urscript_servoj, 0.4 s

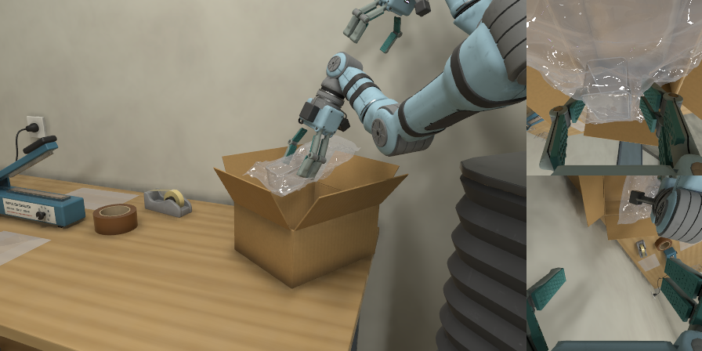R joints 89 -21 56 6 -113 13, 567 17 490, 44 29 -85, -25 95 19, 120. L joints 55 -13 64 -35 -112 92, 537 211 226, 12 41 -91, -98 -10 -17, 71. Torso joints 417. Camera -225 635 449, 88 -39 -28, -40 -91 1
servoj([1.5487, -0.3694, 0.9743, 0.1117, -1.9743, 0.2347]) # right
rq_move(0) # right
servoj([0.9528, -0.2262, 1.1220, -0.6171, -1.9594, 1.6103]) # left
rq_move(103) # left
set_torso([0.417])

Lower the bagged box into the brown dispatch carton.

servoj([0.9154, -0.2347, 1.0930, -0.6236, -1.9001, 1.6451]) # left
rq_move(113) # left
